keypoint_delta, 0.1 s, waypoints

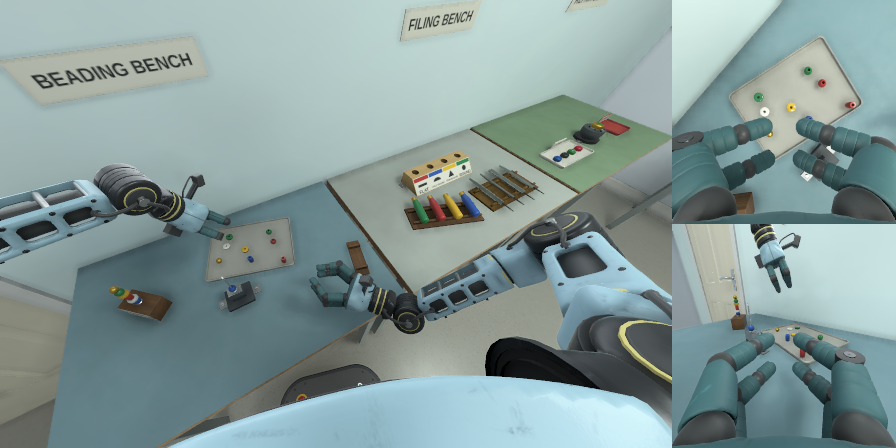R -42 520 230, -93 0 37, 37 1 93, 18, tips 19 -17 132, 19 17 131, -19 17 131, -19 -17 131. L -312 465 345, 13 93 34, 94 -1 -34, 19, tips 19 18 109, 19 -18 109, -19 -16 109, -19 17 109. Base. Camera 618, 0 79 61, 100 0 0

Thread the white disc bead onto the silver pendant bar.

R500500500498500495501500503t500499500i500500501m500501500r500499500 L473556550499500500509500501t500500500i500500500m500501500r500499500 B500500500
